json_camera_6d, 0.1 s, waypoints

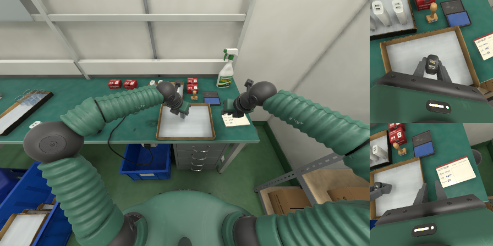R 209 -53 623, -7 13 99, 100 5 7, 24. L -5 -63 687, 24 19 95, 88 37 -29, 31. Base. Head 0 52. Camera 1335, 0 -61 -79
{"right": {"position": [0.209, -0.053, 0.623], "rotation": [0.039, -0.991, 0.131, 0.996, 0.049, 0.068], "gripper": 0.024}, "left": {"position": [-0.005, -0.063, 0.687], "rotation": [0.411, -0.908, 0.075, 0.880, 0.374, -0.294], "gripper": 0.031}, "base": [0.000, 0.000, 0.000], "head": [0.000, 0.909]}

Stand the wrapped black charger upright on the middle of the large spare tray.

{"right": {"position": [0.208, -0.053, 0.623], "rotation": [0.040, -0.990, 0.137, 0.997, 0.050, 0.066], "gripper": 0.024}, "left": {"position": [0.004, -0.056, 0.694], "rotation": [0.411, -0.909, 0.071, 0.879, 0.375, -0.295], "gripper": 0.000}, "base": [0.000, 0.001, -0.001], "head": [-0.004, 0.908]}
